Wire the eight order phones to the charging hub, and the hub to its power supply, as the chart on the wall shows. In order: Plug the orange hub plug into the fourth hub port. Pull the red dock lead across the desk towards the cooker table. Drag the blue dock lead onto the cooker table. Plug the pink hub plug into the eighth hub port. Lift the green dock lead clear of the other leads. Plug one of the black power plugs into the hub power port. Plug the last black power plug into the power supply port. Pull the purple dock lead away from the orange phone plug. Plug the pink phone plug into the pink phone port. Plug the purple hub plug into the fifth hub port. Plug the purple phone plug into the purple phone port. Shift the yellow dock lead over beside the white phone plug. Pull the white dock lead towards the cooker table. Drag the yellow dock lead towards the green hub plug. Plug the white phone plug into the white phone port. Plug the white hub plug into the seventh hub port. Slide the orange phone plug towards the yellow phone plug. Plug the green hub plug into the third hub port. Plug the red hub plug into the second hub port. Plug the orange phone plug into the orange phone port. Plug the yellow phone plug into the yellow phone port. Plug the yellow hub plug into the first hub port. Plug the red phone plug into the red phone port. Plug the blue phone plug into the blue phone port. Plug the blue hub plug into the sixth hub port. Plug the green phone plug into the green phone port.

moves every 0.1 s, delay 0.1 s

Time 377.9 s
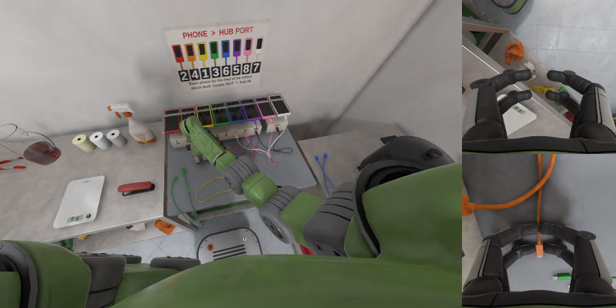C558 R461686358500600500530500405000t518492631i518507631m482514631r482486631e510614300 L360660239500600500446500416021t518518631i518482630m482481630r482519631e435615235

Rt500514489i500478483m500478486r500522486
Rt500522481i500469470m500468474r500531474
Rt500524478i500466465m500467470r500533470
Ri500467466
Rr500534470
hold
R501501499
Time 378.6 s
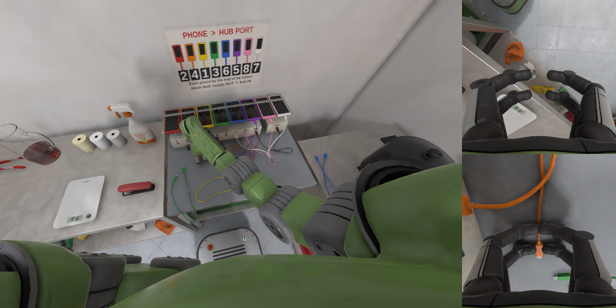C558 R461686358500600500530500405000t519494631i518505630m482512630r482488630e510614300 L360659239500600500446500416021t518518631i518482630m482481630r482519631e435615235

hold
R502500498i500467467
R505494496500497500500
R509489492500492500500
R519490483500482500500t500524478
R530496475500473500500
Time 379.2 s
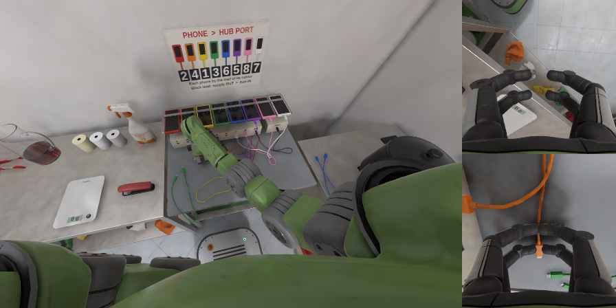C558 R463683356500600500539500408000t519494631i518505631m482512630r482488630e512615297 L360660238500600500446500416021t518518631i518482630m482481630r482519631e435615234

R537499474500468500500i500466466
R539500479500466500500
R540501485499465499500
R539503491499467499500m500466470
R533505495500473499500
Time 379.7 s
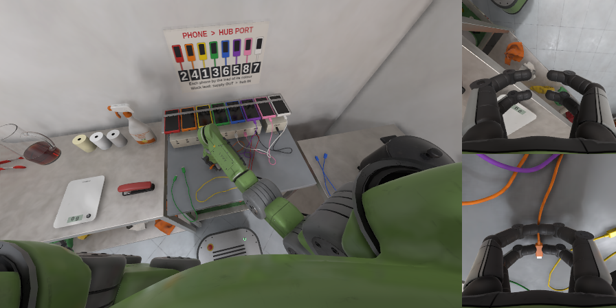C558 R482683345499600500584501446000t519494631i518506631m482512630r482488630e527621284 L359659239500600500446500416021t518518631i518482630m482481630r482519631e434615235

R526507496500479499500i500466466m500467471
R515505498500488499500t500517484i500474476m500474479r500527479
R505503499t500502494i500494492m500490493r500511493
Rt500491499i500510499m500504500r500496500
Rt500489500i500513500m500507501r500494501
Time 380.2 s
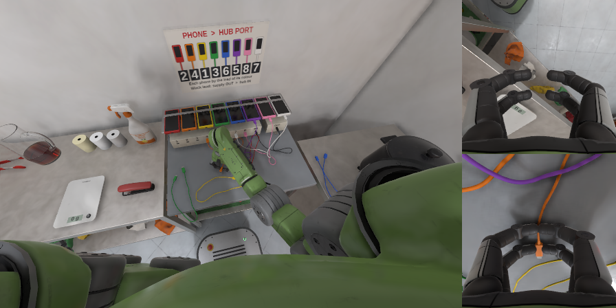C558 R491686344500600500595500469000t519492630i518506630m482512630r482488630e533622279 L359659239500600500446500416021t518518631i518482630m482481630r482519631e434615235

Rt500489502i500514502m500507501r500493501
Rt500496501i500506501
Rm500501500r500499500
Ri500499500
hold
R501499499
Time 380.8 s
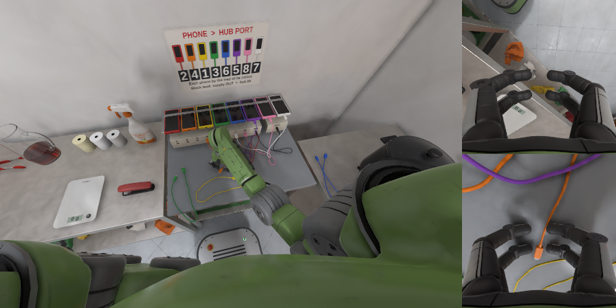C558 R491686344500600500595500469020t519482631i518518631m482518631r482482631e533622279 L359659239500600500446500416021t518518631i518482630m482481630r482519631e434615235

R501497499
R502493500
R503486504
R504482508
R503487506
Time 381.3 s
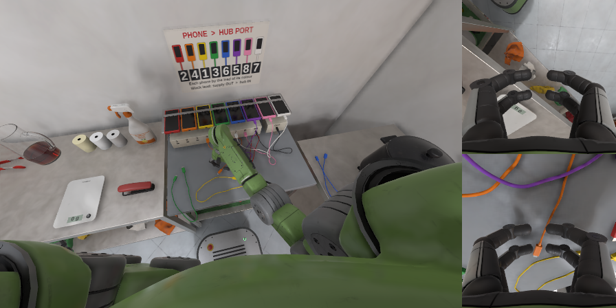C558 R492682345500600500595500469020t519482631i518518631m482518631r482482631e533621279 L359660239500600500446500416021t518518631i518482630m482481630r482519631e434615235

hold
hold
hold
R501480499
R500462499500501501500
R495456497500508501500
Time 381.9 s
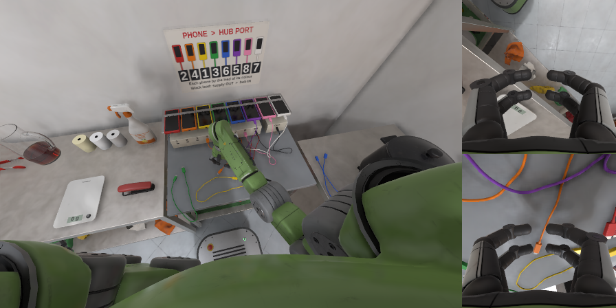C558 R492677346500600500595500469020t519482631i518518631m482518631r482482631e532619281 L359659239500600500446500416021t518518631i518482630m482481630r482519631e434615235

R489463494499517500500t500498500i500502500m500502500r500498500
R479479491499529500500
R472496488499538500500m500501500r500499500e487500502
R471506487499543500500
R473508488500544500500
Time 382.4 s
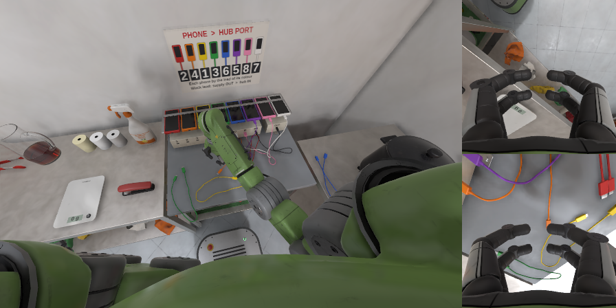C558 R484662343500600500575500434023t519480631i518519631m482520631r482481631e528614282 L359659239500600500446500416021t518518631i518482630m482481630r482519631e434615235

R474508488500544500500
R473508487500544500500
R472509486500544501500
R471510486500544501500
R471509487500544501500
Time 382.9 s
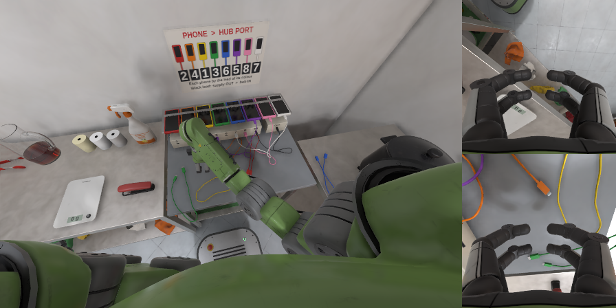C558 R468667337500600500503500400023t519480631i518520631m482519631r482481631e521619282 L359659239500600500446500416021t518518631i518482630m482481630r482519631e435615235

R471509487500544501500
R472509487501544500500
R473509487501544500500
R473508487500542501500
R475508488500538501500
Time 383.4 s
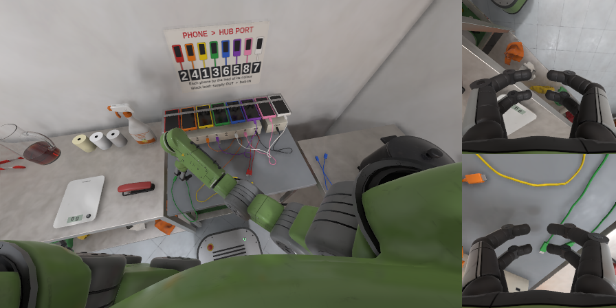C558 R452673330501600500429501430023t519480631i518520631m482519631r482481631e512623283 L360659239500600500446500416021t518518631i518482630m482481630r482519631e435615235

R485505493500524501500
hold
hold
hold
hold
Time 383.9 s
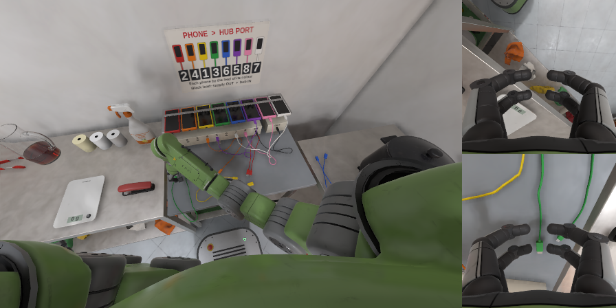C558 R445675327501600500408501460024t519480631i518520631m482519631r482481631e508623283 L360659239500600500446500416021t518518631i518482630m482481630r482519631e435615235

R497509509500504500500t500501500i500499500
R493518517500507500500
R494523515500506501500
R498522507t500503500i500497500m500497500r500503500
R501515501t500505500i500495500m500495500r500505500
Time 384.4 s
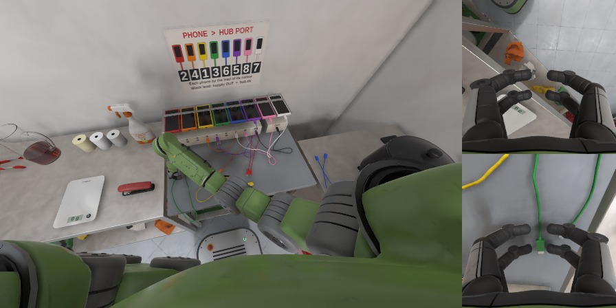C558 R443682332501600499406500466022t519481631i518519631m482519631r482481631e505622286 L360660239500600500446500416021t518518631i518482630m482481630r482519631e435615235

R501505499i500495500m500495500r500505500
R501501499t500503500i500495500m500495500r500505500
Rt500503500i500495500m500495500r500505500
Rt500503500i500495500m500500499r500500499
Rt500503500i500495500m500501499r500500499
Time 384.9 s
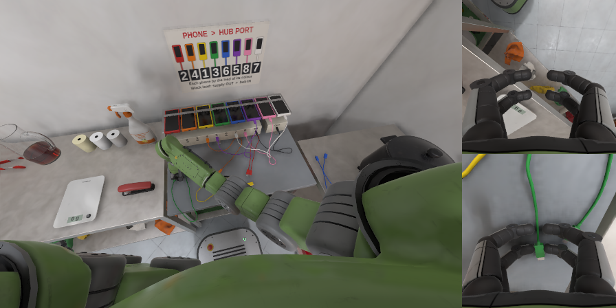C558 R443686333500600500406500467010t519487631i518512631m482514631r482485631e505623287 L360659239500600500446500416021t518518631i518482630m482481630r482519631e435615235

Rt500504500i500495500
Ri500495500
R501500499t500504500
R501498499t500504500i500495500
R501487498i500494500
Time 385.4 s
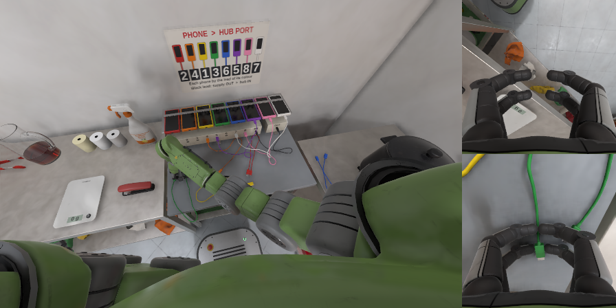C558 R443686332500600500406500467000t519491631i518506631m482516630r482485630e505623287 L360659239500600500446500416021t518518631i518482630m482481630r482519631e435615235

R503476499t500500499i500498499
R510473511500502500500t500510492i500484488m500485492r500515492
R518478525500504499500t500519484i500473475m500472481r500527481
R524484536500505499500t500525477i500467464m500466471r500534470
R527490541500506500500t500524478i500467466m500467472r500533471
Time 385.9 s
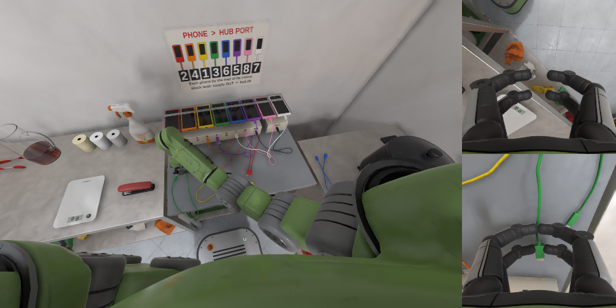C558 R447676338500600500405500470000t519492631i518505631m482514629r482487630e506621289 L360659239500600500446500416021t518518631i518482630m482481630r482519631e435615235

R528494544500506500500
R525497543500506500500t499523479
R516505537501504500500
R508512528
R503510515
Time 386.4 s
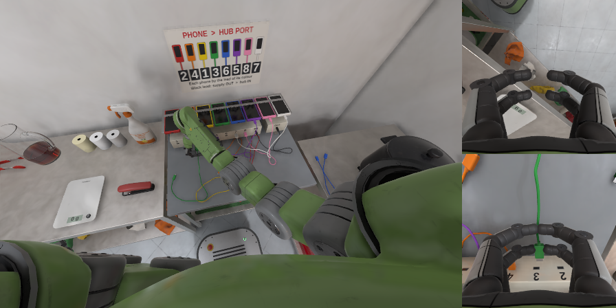C558 R459675360500600499402500479000t519493630i518504630m482514629r482486629e509615301 L360659238500600500446500416021t518518631i518482630m482481630r482519631e435615234

R501503505
hold
hold
hold
hold
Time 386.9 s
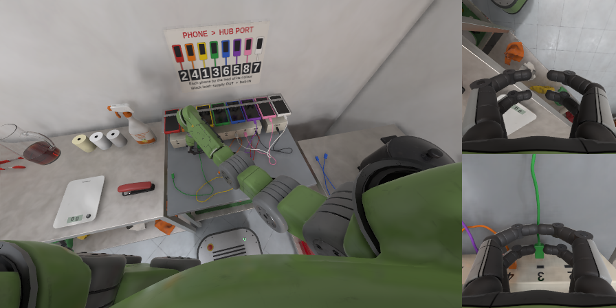C558 R459677364500600500402500479000t519493630i518504630m482514629r482486629e508614304 L360659238500600500446500416021t518518631i518482630m482481630r482519631e435615234

hold
R499500506
R498500513
R498499513
R499498509
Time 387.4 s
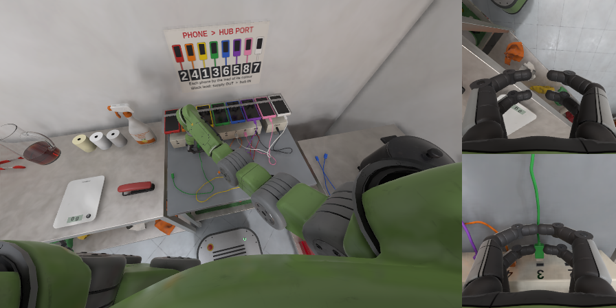C558 R458678367500600500402500479000t519493630i518504630m482514629r482486629e507611307 L360659239500600500446500416021t518518631i518482630m482481630r482519631e435615235

R499497507
R499496507
R499496509
R499495510
hold
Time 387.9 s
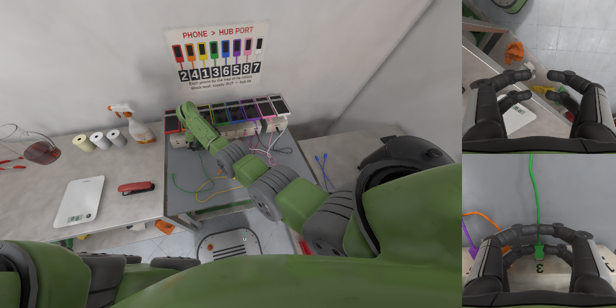C558 R457678370500600499402500479000t519493630i518504630m482513629r482486630e504606311 L360659239500600500446500416021t518518631i518482630m482481630r482519631e435615235

R500496507
Rr500534471
hold
hold
hold
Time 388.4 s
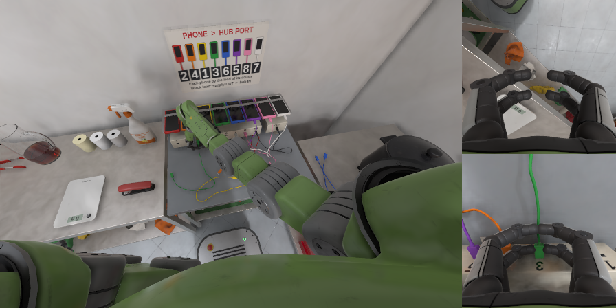C558 R457677372500600499402500479000t519493630i518504630m482513630r482486630e504604312 L359659239500600500446500416021t518518631i518482630m482481630r482519631e435615235

hold
hold
R501496502
R502496498t500523480i500468468r500533471
Rt500516486i500476478m500474480r500526480
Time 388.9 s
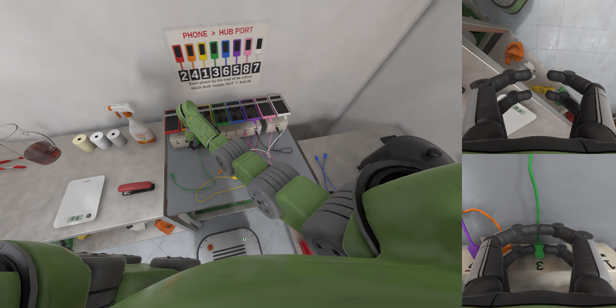C558 R457677372500600500402500479000t519493630i518504630m482514630r482487630e504605312 L360659239500600500446500416021t518518631i518482630m482481630r482519631e435615235

Rt500501496i500496494m500490494r500510494
R501497498t499489500i500513500m500504500r500496500
Rt499487500i500516500m500507500r500493500
Rt500487502i500517502m500507501r500493500
Rt500495500i500507501
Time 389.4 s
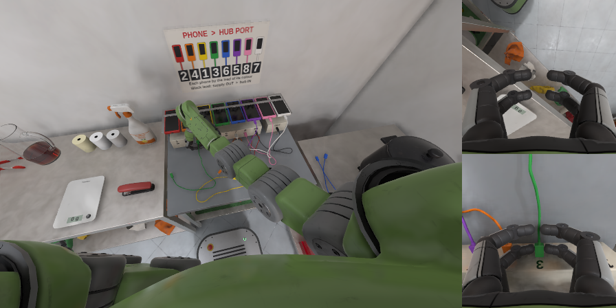C558 R457676371500600500402500479013t518484630i518513629m482516630r482484630e505607310 L360659238500600500446500416021t518518631i518482630m482481630r482519631e435615234

Rt501500500m500501500r500499500
Rt500502500i500499500
Ri500499500
hold
hold
hold
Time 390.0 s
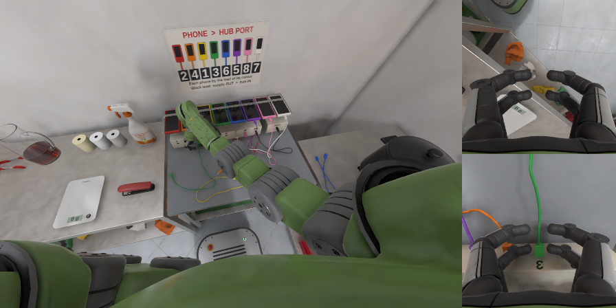C558 R457677371500600500402500479023t518481631i518520630m482520630r482480630e505607310 L360659238500600500446500416021t518518631i518482630m482481630r482519631e435615234

R502496498
R502493495
R504488487
R507484479500499500500
R514485473500493500500
R522488471500484500500
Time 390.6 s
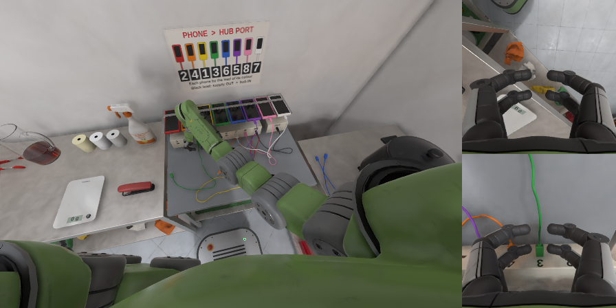C558 R459672366500600501402500479023t518481631i518520630m482520630r482480630e508611305 L360659238500600500446500416021t518518631i518482630m482481630r482519631e435615234

R529489478499472499500
R534487487499463499500
R536484491499458499500
R538484492499457499500
R538484492499457499500
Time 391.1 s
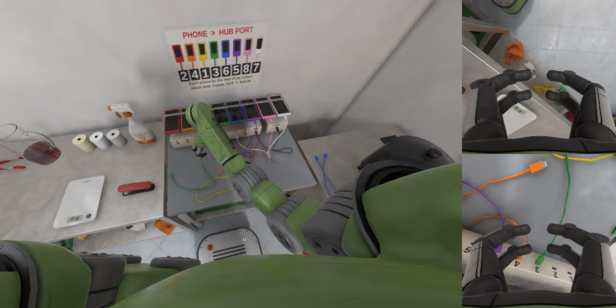C558 R474665356499600501427500432023t518481631i518520630m482520630r482480630e519619295 L360659239500600500446500416021t518518631i518482630m482481630r482519631e435615235

R538484492500457499500
R539487492500457499500
R539493492499457499500
R538499492499457499500
R538505492500457499500
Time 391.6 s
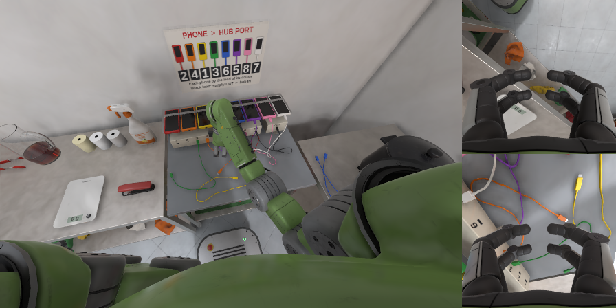C558 R493658352499600501497501400023t518481631i518520630m482520630r482480630e530616287 L359659239500600500446500416021t518518631i518482630m482481630r482519631e434615235

R539509492500457499500
R538511492500457499500
R538512492500457499500
R537512492500458499500
R534514493500458499500
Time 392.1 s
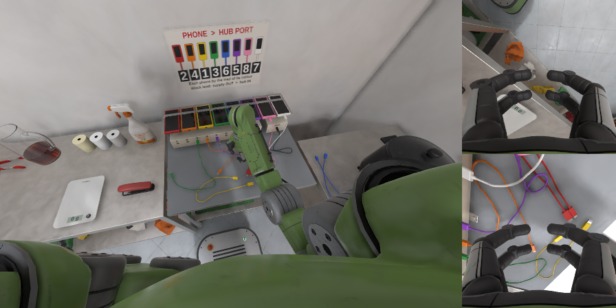C558 R513663348499600500570501428023t518481631i518520630m482520630r482480630e540615277 L359659239500600500446500416021t518518631i518482630m482481630r482519631e434615235

R530517494500460500500e509504488
R522523495500474500500e506510490 Le500500500
R514527496500489499500
R506519497
hold
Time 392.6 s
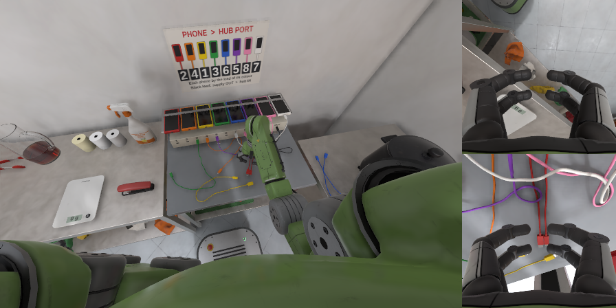C558 R527673346500600500597500476023t518481631i518520630m482520630r482480630e544617271 L359659239500600500446500416021t518518631i518482630m482481630r482519631e434614235

hold
hold
hold
hold
R496507492507500499500t500496500i500503500m500503500r500497500
R492513485514499497500
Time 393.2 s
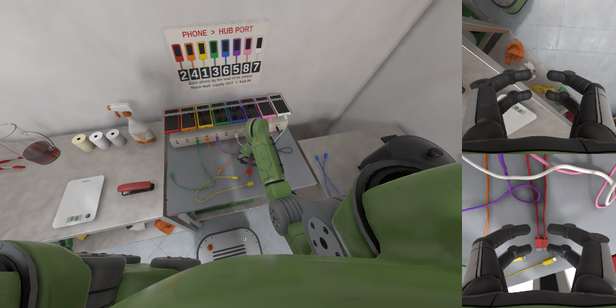C558 R527674345500600500597500476023t518481631i518520630m482520630r482480630e544618271 L359659239500600500446500416021t518518631i518482630m482481630r482519631e434614235

R492514484514499497500
R495512488510500498500
R498512494505500499500
R499511499
R497507501
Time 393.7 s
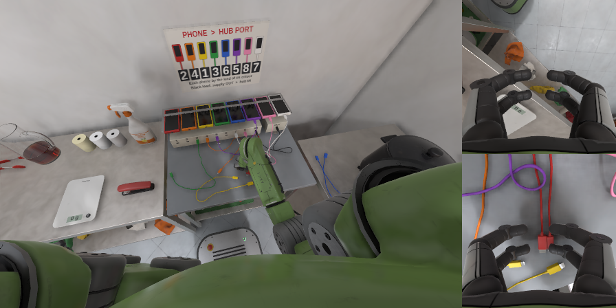C558 R524681340505598518597500477030t518477631i518523630m482523631r482477631e548624257 L359659239500600500446500416021t518518631i518482630m482481630r482519631e434614235

R495504501
R495503500
R494503500m500501502
R492504501m500501503
R490504502
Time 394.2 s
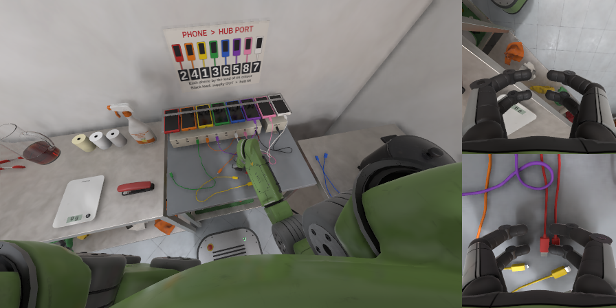C558 R521683341505598519597500477030t518477631i518523630m482522629r482477631e547625258 L359659239500600500446500416021t518518631i518482630m482481630r482519631e434614235

R487502503
R485501504m500501502
R487497503
R491492502500500501500m500500499
R498487504497500502500m500499499
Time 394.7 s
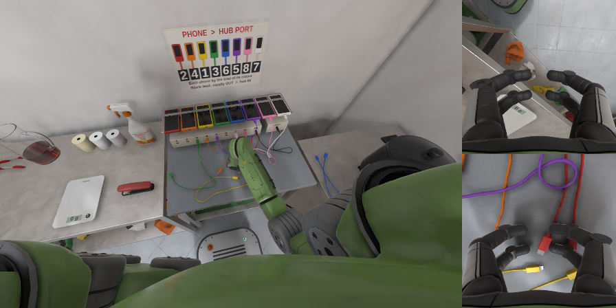C558 R514683342505598518597499477030t518477631i518523630m482524632r482477631e545625262 L359659239500600500446500416021t518518631i518482630m482481630r482519631e434614235

R505485507493500502500t500503500i500497500m500496499r500503500
R510486511488500503500t500503499i500496499m500494498r500505499
R511488514486500503500t500511495i500484492m500483491r500517492
R508492510490500502500t500501499i500497499m500497498r500503499
Rt500508497i500488495m500488495r500512495
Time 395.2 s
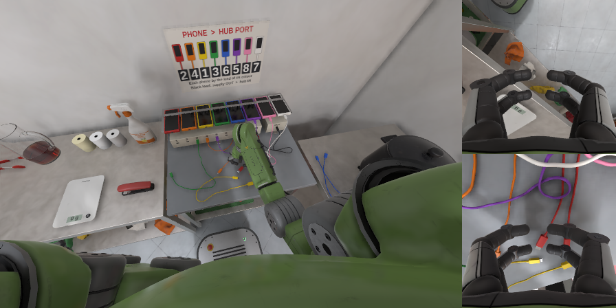C558 R516677347501600503597500477019t518481629i518517628m482516628r482484629e542620273 L359659239500600500446500416021t518518631i518482630m482481630r482519631e434614235

Rt500496503i500507504m500508505r500492504
Rm500507504
Rr500491504
hold
R502501499500503501500t500498501i500503501m500503501r500497501
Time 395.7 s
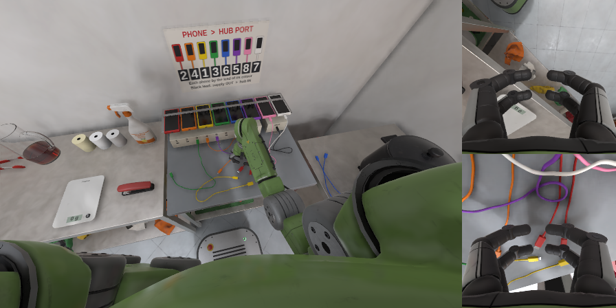C558 R517676348500600500597500477021t518481630i518518630m482518630r482482630e541619275 L359659239500600500446500416021t518518631i518482630m482481630r482519631e434614235

R503503498500509501500t500498500m500503500r500498500
R505504496500514500500t500499500m500502500
R505504496500516500500
R505504496500515500500
R505504496500515500500
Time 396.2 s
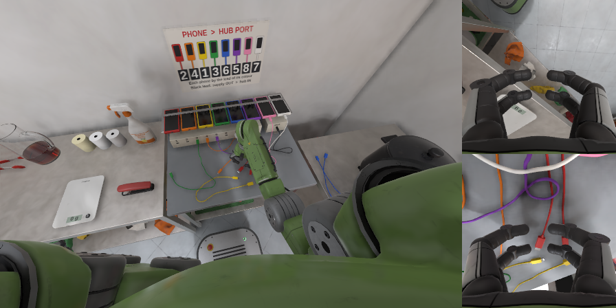C558 R518678346500600500591500460026t518479631i518521631m482521631r482479630e542620274 L359659239500600500446500416021t518518631i518482630m482481630r482519631e434614235

R505505496500516500500
R505505496500515500500
R504503497500511500500
R502501498500506500500
hold
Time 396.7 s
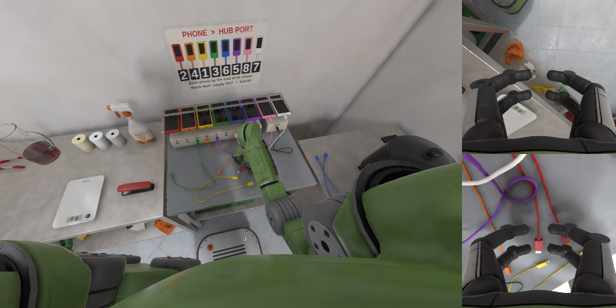C558 R520680345500600500578500437026t518479631i518521631m482521631r482479630e543623272 L359659239500600500446500416021t518518631i518482630m482481630r482519631e434614235

hold
hold
R499509499
R497517498t500504500i500497500m500497500r500503500
R498514498t500506500i500495500m500495500r500505500
